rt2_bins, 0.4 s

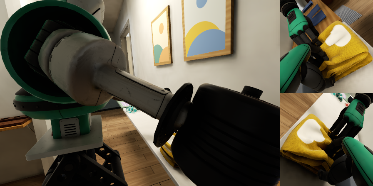R 432 -75 79, 1 9 -100, 6 99 9, 42, tips 15 20 124, 21 78 124, 5 77 124, -12 73 121, -28 75 110. L 432 54 79, 0 -10 -99, 0 99 -10, 43, tips 15 -20 124, 21 -78 124, 4 -78 125, -12 -73 121, -28 -75 109. Base. Camera 82 -524 408, 27 95 -16, 95 -29 -9

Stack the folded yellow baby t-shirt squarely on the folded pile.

0 128 123 127 128 128 128 153 128 128 128 128 123 129 127 125 128 128 128 128 128 128 128 128 133 127 128 128 128 152 128 128 128 128 131 129 128 132 128 128 128 128 128 128 128 128 128 128
